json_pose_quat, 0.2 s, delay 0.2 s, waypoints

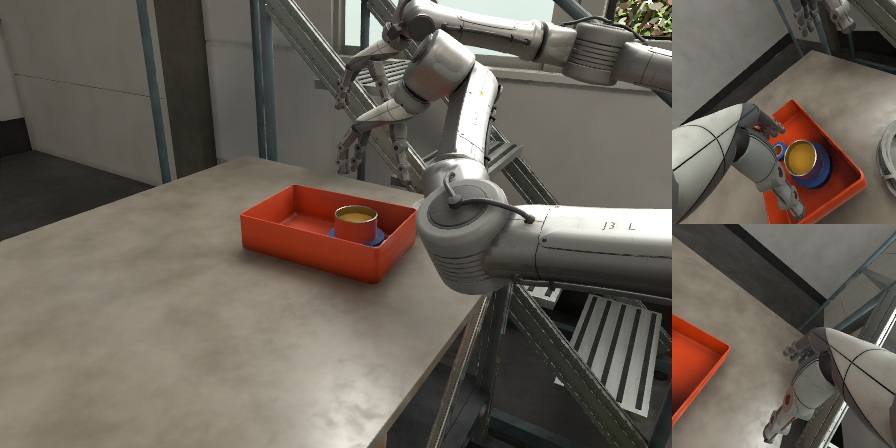R 882 -250 240, 0 0 -100, 100 0 0, 104, tips 9 -10 133, 25 112 135, 7 113 135, -11 113 131. L 741 -68 168, 1 0 -100, -100 0 -1, 104, tips 9 10 133, 24 -109 136, 6 -113 136, -12 -113 131. Camera 310 720 470, 50 -76 -42, -83 -56 0
{"right": {"position": [0.882, -0.250, 0.240], "rotation": [0.001, -0.707, -0.707, 0.001], "gripper": 0.104, "thumb": [0.009, -0.010, 0.133], "index": [0.025, 0.112, 0.135], "middle": [0.007, 0.113, 0.135], "ring": [-0.011, 0.113, 0.131]}, "left": {"position": [0.741, -0.068, 0.168], "rotation": [0.004, -0.708, 0.706, -0.003], "gripper": 0.104, "thumb": [0.009, 0.010, 0.133], "index": [0.024, -0.109, 0.136], "middle": [0.006, -0.113, 0.136], "ring": [-0.012, -0.113, 0.131]}}

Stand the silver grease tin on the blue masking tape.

{"right": {"position": [0.883, -0.250, 0.240], "rotation": [0.000, -0.707, -0.707, 0.001]}, "left": {"position": [0.721, -0.069, 0.183], "rotation": [-0.001, -0.707, 0.707, 0.000], "index": [0.024, -0.112, 0.135], "middle": [0.007, -0.112, 0.135]}}
